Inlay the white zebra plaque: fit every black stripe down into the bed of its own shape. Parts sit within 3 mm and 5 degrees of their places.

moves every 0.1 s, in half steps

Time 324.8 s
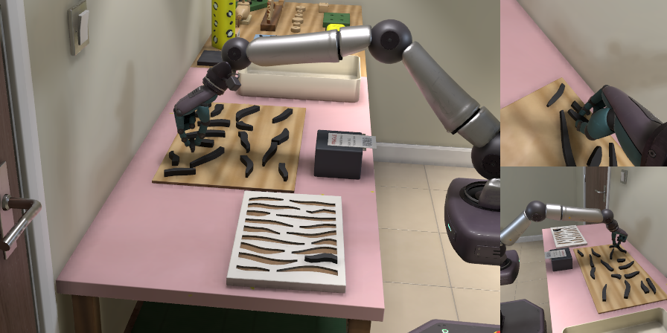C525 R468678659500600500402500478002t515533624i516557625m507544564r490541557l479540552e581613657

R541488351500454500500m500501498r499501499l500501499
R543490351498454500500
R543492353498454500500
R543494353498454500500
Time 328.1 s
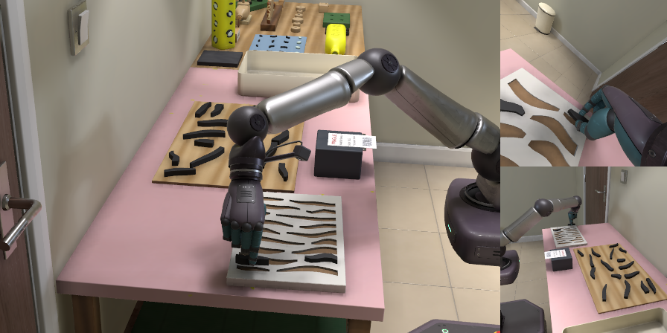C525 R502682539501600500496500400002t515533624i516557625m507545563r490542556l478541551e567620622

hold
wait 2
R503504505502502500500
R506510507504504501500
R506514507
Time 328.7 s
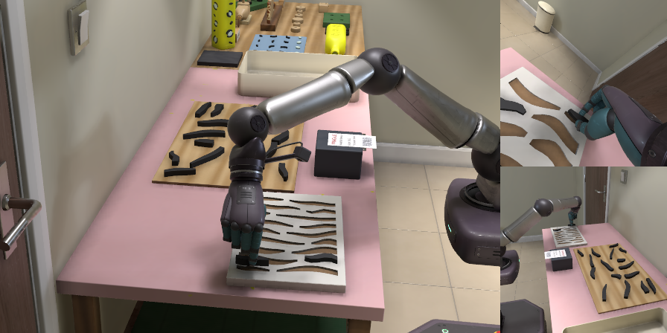C525 R502683539501600501495501400002t515533624i516557625m507545563r490542556l478541551e567620622

R503514505
R502512501
R502512501
R502512501
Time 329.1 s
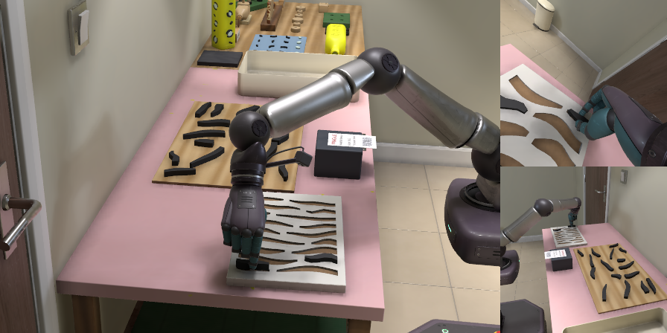C525 R502685539500600502494502400002t515533624i516557625m507545563r490542556l478541551e567620623

R502514501
hold
R500508502
hold
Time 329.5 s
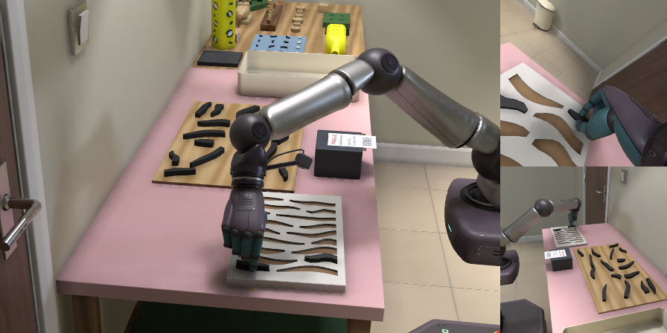C525 R502686539500600501494501400002t515533624i516556625m507545563r490542556l478541551e567620623

hold
R502502501t501504499i501496499
R502498501t500501500i500501500
R502496501t500498500i500502500
Rt500496500i499504500
R502490501
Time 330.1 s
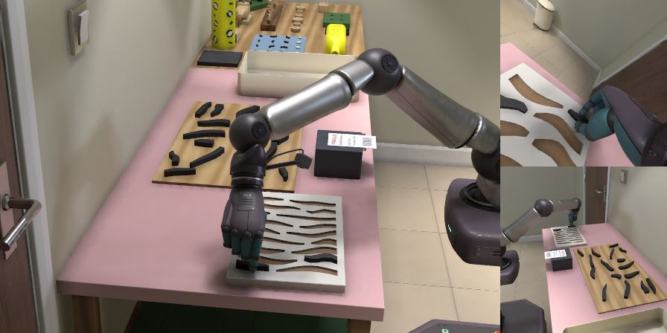C525 R502686539500600502494502400007t515530624i516559625m507545563r490542556l478541551e567620623

R502482501t500499500
R502474501t500501500i500503500m500500502r500499502l500499501
R502472501500502500500m500497504r501497503l500499504
R499478504498514500500i500503500m500499507r500499506l500499503
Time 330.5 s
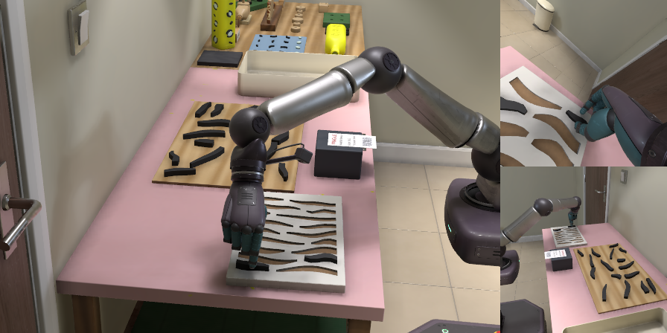C525 R502683540500600502493502400007t516530624i516562625m507543566r490540559l478540554e568619622

R496486507496530501500t500501500i499500500m499500510r500500508l501499507
R496494507498560500500i500499500m499501507l501499505
R498498507498588500500t499503500i500497500
R501498504500606502500t500501500i500499500
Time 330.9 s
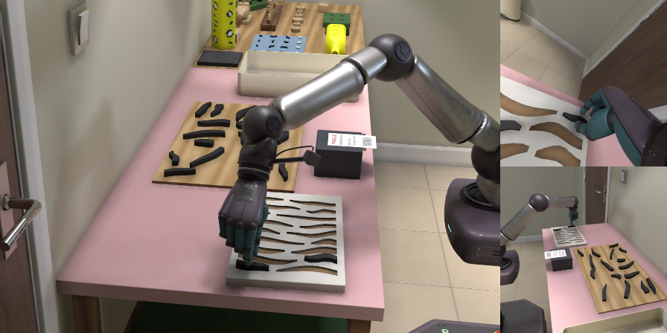C525 R501682540501600501462501407005t515532624i516562625m506544574r490540566l479539559e573612623

R503498503500616502500t500502500i500498500m500500501
R501498504499620502500i500499500m501500500
R501496504499622502500t500499500i500501500m500500501
R499492504499622504500t500501500i500499500m500500499
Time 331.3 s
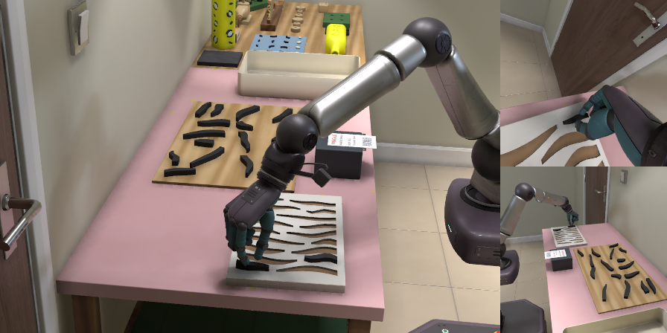C525 R501683540502600501415502447005t515532624i516561625m506544574r490540566l479539559e588600609

R499490502499618504500t500501500i499500500m499500500
R499490502501604504500i500499500m500500499
R500492500501582504500m500500501
R502500500501554504500
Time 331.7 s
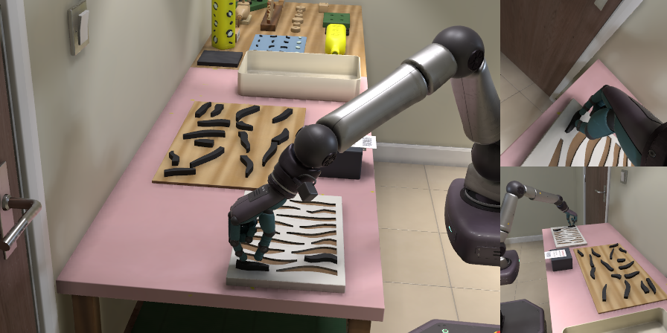C525 R501682540501600500400501498003t515534624i516560625m506544574r490540566l479539559e598600591

R502510501
R502518501
R502522501
R502528501
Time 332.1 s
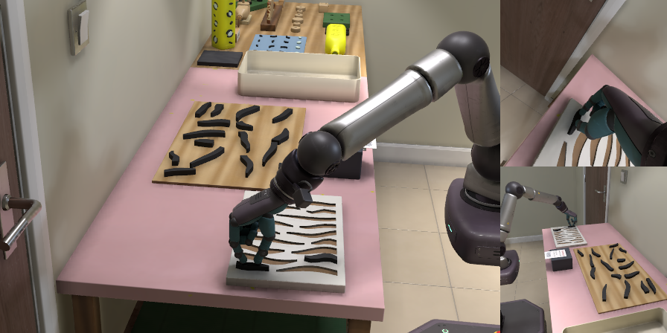C525 R501684540499600499400499506003t515534624i516559625m506544575r490540566l479539559e599601586

R502530501
R502532501i500501500
Ri500501501
Rt500499501
Rt500500501i500501500m500500499
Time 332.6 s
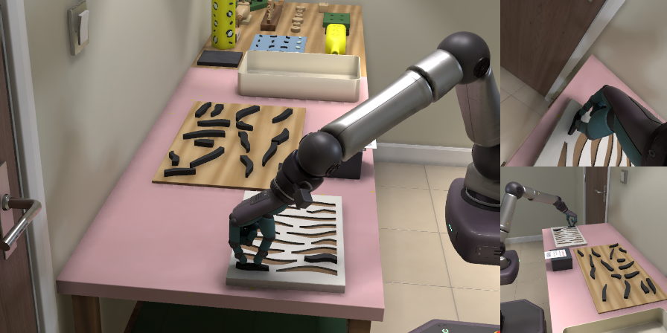C525 R501684540499600499400499506002t515534624i516560625m506544574r490540566l479539559e599601586

Rt500501500i500501500r500500499l500500499
Rm500500498
Ri500499500
hold
R503528503
R503512503t501500500i500501500
R504494507t501497500i500504500m500500501r500500501l501500501
R500476531501506498500t500496500i499505500
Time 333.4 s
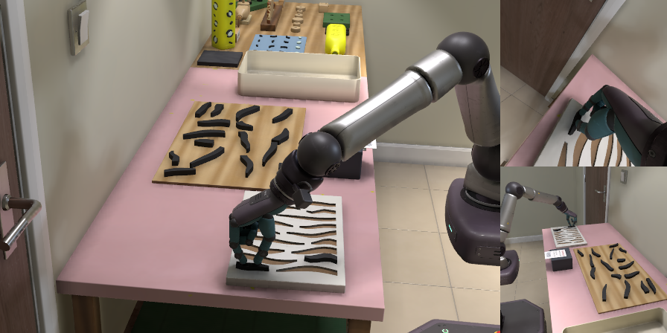C525 R501684540500600499400500506003t515534624i516560625m506544573r490540565l478539559e599601586

R492460560500512500500t500493501i499507501m500500501
R486454599498520500500i499506501m500500501
R482462626496526501500
R479476644496530501500
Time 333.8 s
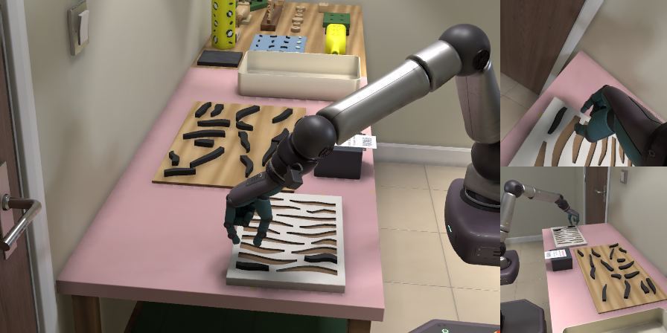C525 R499678552500600499401500515013t515527625i515567626m506544574r490540566l479539559e601598591

R477482652496532501500
R477488654496534501500
R478490656496534501500
R476492657496534501500
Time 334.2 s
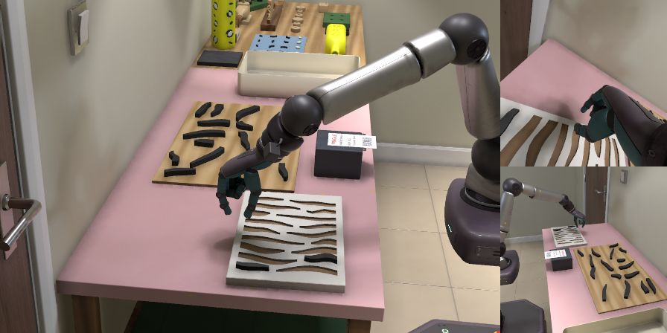C525 R494676575499600497405500532013t515527625i515567626m506544574r490540566l479539559e601595598

R476492657497532503500
R476494657497532503500
R478496656497532503500
R476496657497534503500
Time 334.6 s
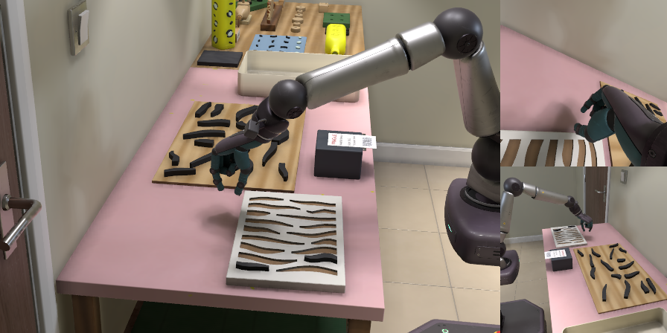C525 R490676599497600495412500548013t515527625i515567626m506544574r490540566l479539559e600594603

R476498657497534503500
R476498657497534503500
R478500656497534503500
R478500656497534505500e464514544
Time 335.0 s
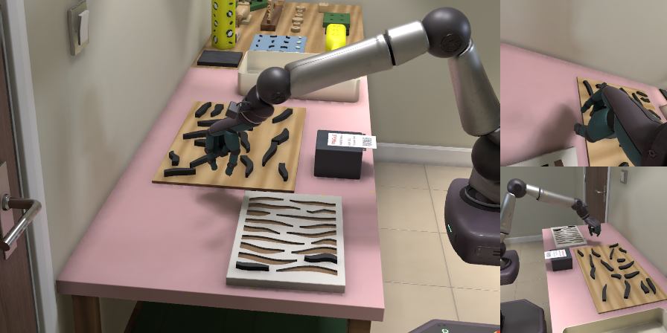C525 R485675623495600493422500563013t515527625i515567626m506544574r490540566l479539559e595595608

R478500656497534505500e460516545
R478502656497532505500e456522546
R478502656497532505500
R478504656497532505500
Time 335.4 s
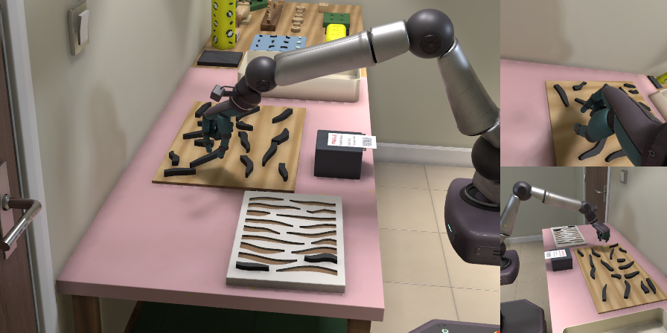C525 R481676646492599493434500576013t515527625i515567626m506544574r490540566l479539559e589598615

R476504657497534505500
R476506657497534505500
R478508656497534505500
R477510654497532505500
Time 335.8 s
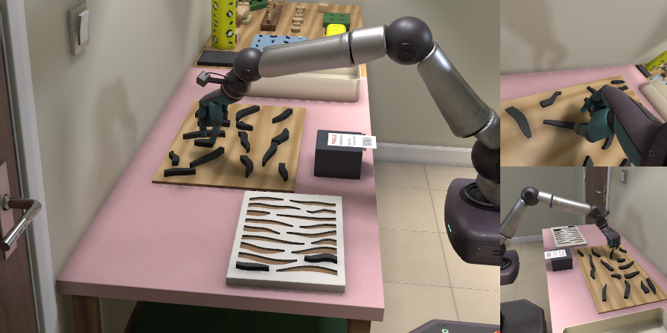C525 R476677670488599493449500586013t515527625i515567626m506544574r490540566l479539559e581604623

R479512652499532504500
R478514642499530504500
R481516629499528504500
R486520600499522504500
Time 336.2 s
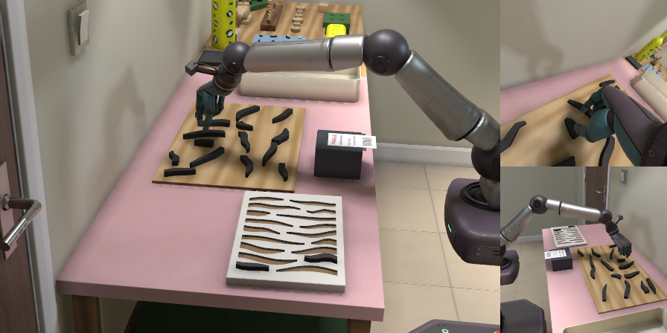C525 R472679693485599494464500593013t515527625i515567626m506544574r490540566l479539559e572614633

R491520572501516504500
R496516542
hold
R500502508500502500500
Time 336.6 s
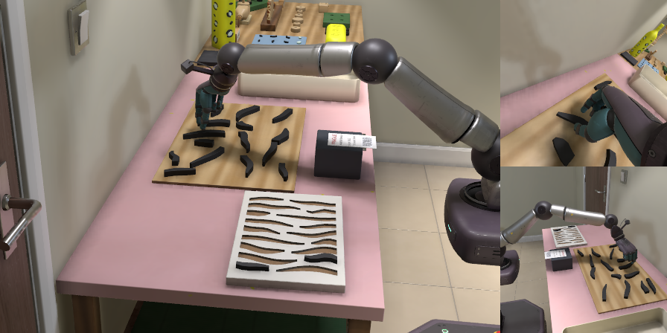C525 R471682702484599495470500595013t515527625i515567626m506544574r490540566l479539559e569619638

hold
hold
hold
R502500500
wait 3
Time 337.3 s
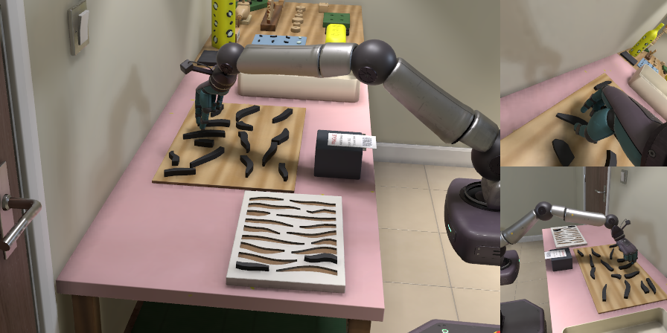C525 R470682702484599495471500596013t515527625i515567626m506544574r490540566l479539559e568620639

hold
hold
R501500498
hold
hold
R502498500
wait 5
R504508501
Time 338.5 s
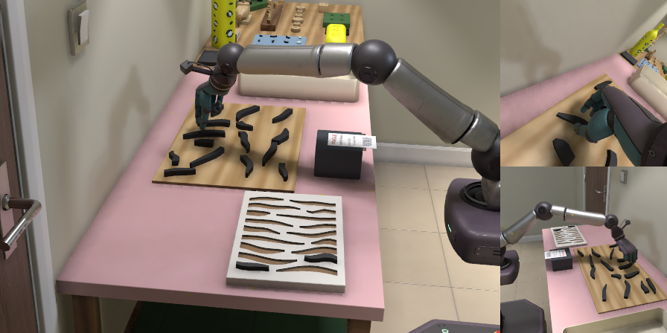C525 R470682702484599495471500596013t515527625i515567626m506544574r490540566l479539559e568620638

R506516500
R506524500
R504524501
R502520501
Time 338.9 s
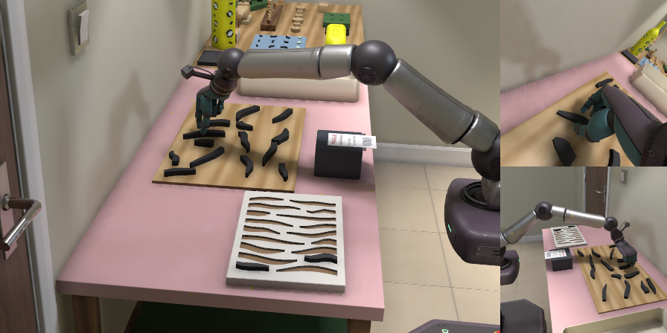C525 R471685702484599495471500596013t515527625i515567626m506544574r490540566l479539559e568620638

R502514500t500507500i500494500
R500508500
R502506500t500507500i501493500
Ri501493500
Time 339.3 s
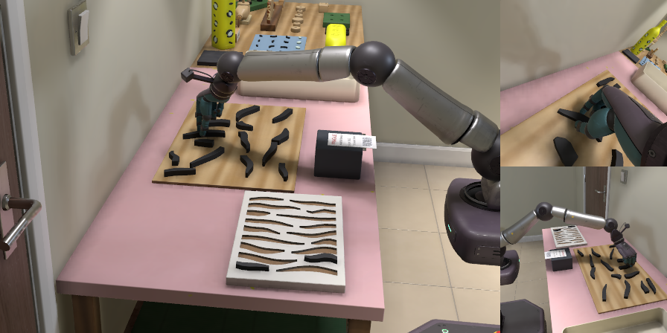C525 R471687702484599495471500596005t515532625i515562626m506544574r490540566l479539559e568621638

Rt501504498i501494498m500500499
Rt501509497i501491497m500500497r500500497l500500498
Rt501511496
Rt501511497i502491497m500500497r500500497l501500497
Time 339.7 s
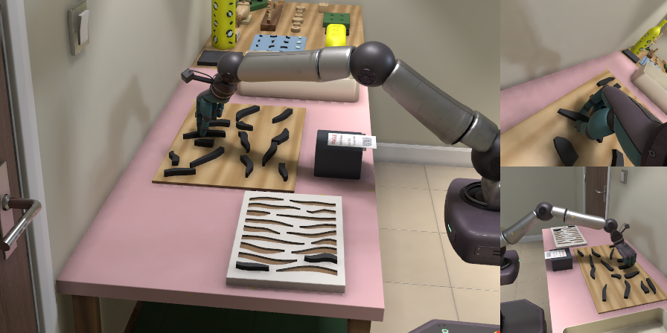C525 R471687702484599495471500596004t515533624i515561626m506544572r490540563l479539557e568621638

Rm500500497r500500497
R502496500m500500497l501501498
R502480500m500500497r500500497l500500498
R503464495
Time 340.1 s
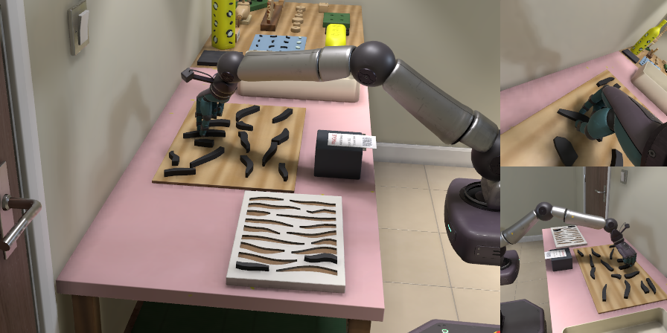C525 R471686702484599495471500596004t515533624i516561626m507544568r490540560l479540555e568621638

R511454470m500500497r500501497l500500498
R522454439500502500500
R533462403500504500500m500500497r500501497l500501498
R542470380500506500500
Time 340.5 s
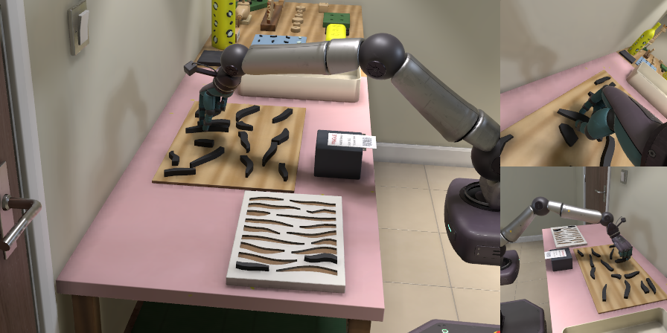C525 R474680693483599495472500596004t515533624i516561626m507544565r490541557l479540552e571615633

R547478366500506500500m500501497r500501498
R549484360500506500500l500501499
R549488360500508500500
R549490358
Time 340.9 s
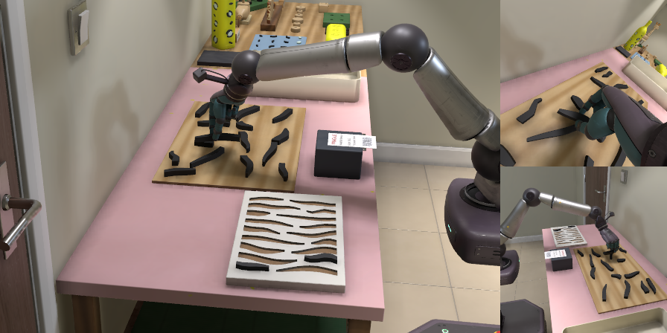C525 R481677671483598496475499597005t515533624i516561626m507545563r490542556l478541551e579606618

R549490358500508498500
R549492358
R551494359500508498500
R549494360
